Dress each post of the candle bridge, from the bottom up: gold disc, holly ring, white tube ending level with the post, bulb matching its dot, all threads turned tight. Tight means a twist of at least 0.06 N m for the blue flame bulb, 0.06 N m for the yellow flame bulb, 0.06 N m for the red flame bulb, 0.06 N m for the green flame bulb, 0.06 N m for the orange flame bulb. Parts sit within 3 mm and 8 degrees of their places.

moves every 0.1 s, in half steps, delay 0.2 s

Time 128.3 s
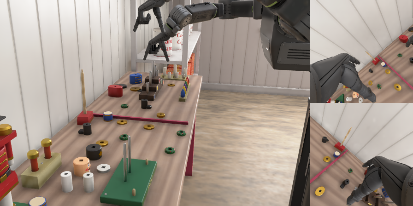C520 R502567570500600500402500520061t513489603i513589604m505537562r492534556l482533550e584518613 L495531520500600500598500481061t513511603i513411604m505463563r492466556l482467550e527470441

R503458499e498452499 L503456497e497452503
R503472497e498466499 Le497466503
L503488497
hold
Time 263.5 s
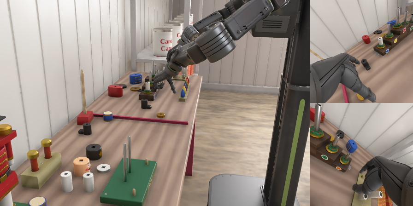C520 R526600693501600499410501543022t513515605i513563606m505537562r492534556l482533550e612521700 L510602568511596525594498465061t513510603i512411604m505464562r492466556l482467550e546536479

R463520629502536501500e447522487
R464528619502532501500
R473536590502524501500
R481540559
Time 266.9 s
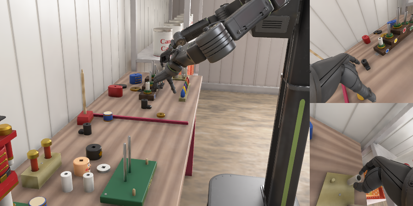C520 R516612723500600500424501566012t513521605i513556606m505537562r492534556l482533550e598530694 L510602568511596525594498465061t513510603i512411604m505464562r492466556l482467550e546537479

Rt500501499i500497499
Rt500505499i501493498m500500499r500500499l500500499
Rt500506498m500500497r500500497l500500498
Rt500508498l501500498
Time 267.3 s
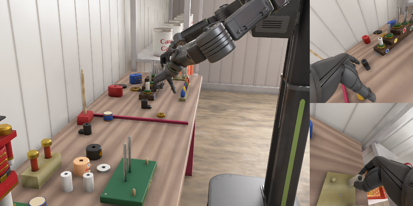C520 R516613723500600500425500566009t513523605i513553606m505537562r492534556l482533550e598531694 L510602568511596525594498465061t513510603i512411604m505464562r492466556l482467550e546537479

Ri501494498m500500497l501500498
Rt501507499m500500497r500500498l501500498
R503494499t501506499i501493498r500500498l500500498
R501488498
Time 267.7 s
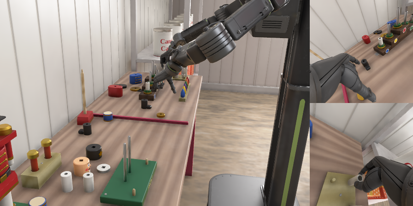C520 R516613723500600500425500566008t512524604i513552606m506537559r492534553l482533548e598531694 L510602568511596525594498465061t513510603i512411604m505464562r492466556l482467550e546537479

R501478498
R501470498m500500499r500501499l500501499
R503462497
R503464497
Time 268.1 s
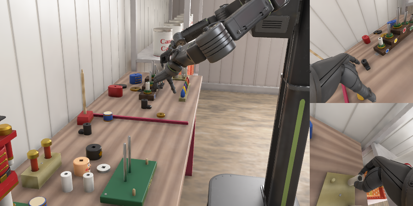C520 R516611723500600500425500566009t513523605i513552605m506537557r492533551l482533546e599529695 L510602568511596525594498465061t513510603i512411604m505464562r492466556l482467550e546537479

hold
hold
R501494498
hold
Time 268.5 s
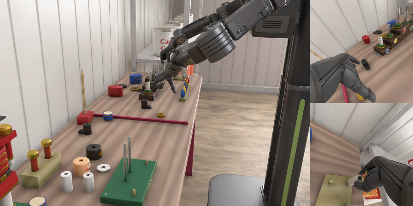C520 R517606723500600500425500566009t513523605i513552605m506537556r492534550l482534545e600527696 L510602568511596525594498465061t513510603i512411604m505464562r492466556l482467550e546537479

hold
hold
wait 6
R497484482502498501500
R491470461502496501500
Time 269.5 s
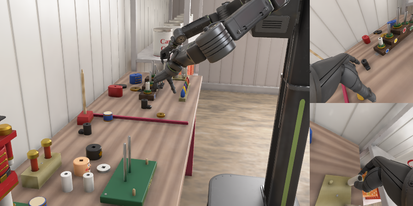C520 R516606723500600500425500566009t513523605i513552605m506537556r492534550l482534545e600527696 L510602568511596525594498465061t513510603i512411604m505464562r492466556l482467550e546537479

R483452429500488500500
R477442402500482500500
R474438380498476499500e498478506
R470438371500474500500
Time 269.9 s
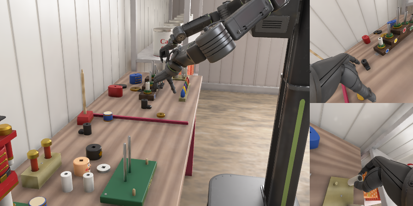C520 R515601716500600500422500563009t513523605i513552605m506537556r492534550l482534545e601526697 L510602568511596525594498465061t513510603i512411604m505464562r492466556l482467550e546537479

R469438368498470499500
R469440368499468497500
R469438368499468497500
R469438368499468497500
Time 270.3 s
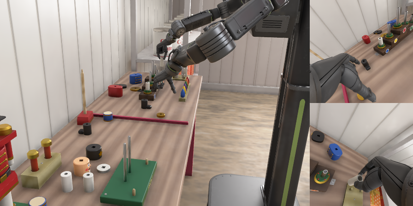C520 R509590693500600500413500549009t513523605i513552605m506537556r492534550l482534545e600523697 L510602568511596525594498465061t513510603i512411604m505464562r492466556l482467550e546536479

R469438368498468499500
R469438368498468499500e449496483
R469438368498468499500e440496478
R469438368501468498500e435494475
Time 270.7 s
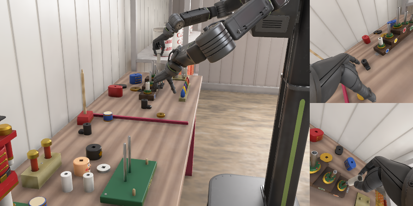C520 R505582674501600500406501534009t513523605i513552605m506537556r492534550l482534545e596523696 L510602568511596525594498465061t513510603i512411604m505464562r492466556l482467550e546536479

R469438368501468498500e430496469
R471442369501470498500
R470454371498472499500
R472474378498476499500
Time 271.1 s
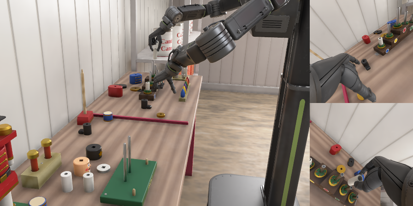C520 R499571650502600501401502515009t513523605i513552605m506537556r492534550l482534545e583522691 L510602568511596525594498465061t513510603i512411604m505464562r492466556l482467550e546536479

R477516402498482499500
R483556429500486500500
R492576460
R497572482e493528483
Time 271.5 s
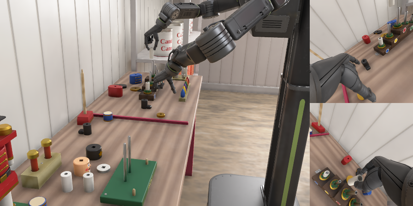C520 R495569634503600501400503504009t513523605i513552605m506537556r492534550l482534545e575523685 L510602568511596525594498465061t513510603i512411604m505464562r492466556l482467550e546536479

R502548494
hold
hold
hold
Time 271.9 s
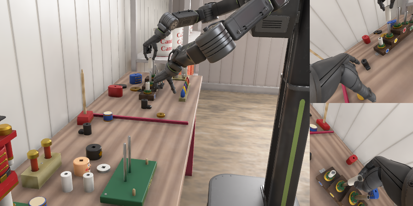C520 R494580630503600501400503501009t513523605i513552605m506537556r492534550l482534545e573528681 L510602568511596525594498465061t513510603i512411604m505464562r492466556l482467550e546536479

R502500501
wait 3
R504500501
hold
hold
R502498501
hold
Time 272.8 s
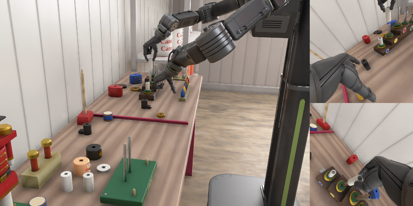C520 R494581631503600501400503501009t513523605i513552605m506537556r492534550l482534545e573529681 L510602568511596525594498465061t513510603i512411604m505464562r492466556l482467550e546536479

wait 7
Rt502507498i501494498r500501499
hold
hold
hold
hold
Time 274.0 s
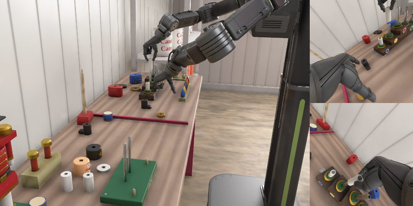C520 R494581631503600501400503501008t514524604i513552605m506537556r492535549l482534545e573529681 L510602568511596525594498465061t513510603i512411604m505464562r492466556l482467550e546536479

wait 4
R502506501
R502514501
R502520501t500506499
R502520501
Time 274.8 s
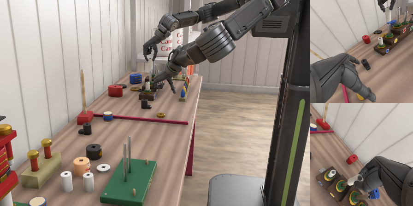C520 R494582631503600501400503501008t514524604i513552605m506537556r492535549l482534545e573529681 L510602568511596525594498465061t513510603i512411604m505464562r492466556l482467550e546536479

R503522499
R503526499
R503542499
R502558501
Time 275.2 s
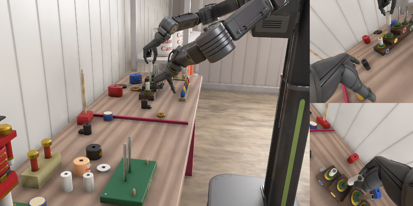C520 R494585631503600501400503501009t514523604i513552605m506537556r492535549l482534545e573530680 L510602568511596525594498465061t513510603i512411604m505464562r492466556l482467550e546536479

R502562501
R502556501
R503536499
hold
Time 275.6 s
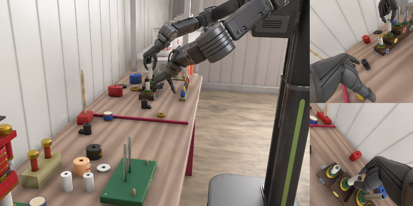C520 R494595631503600501400503501009t514523604i513552605m506537556r492535549l482534545e574535678 L510602568511596525594498465061t513510603i512411604m505464562r492466556l482467550e546536479

hold
hold
Rt499507499
hold
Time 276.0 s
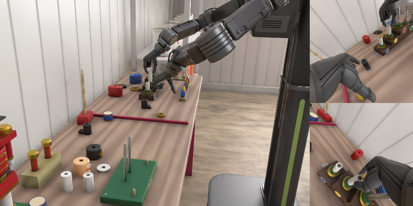C520 R494597631503600501400503501009t514523604i513552605m506537556r492535549l482534545e574536678 L510602568511596525594498465061t513510603i512411604m505464562r492466556l482467550e546536479

hold
hold
hold
hold
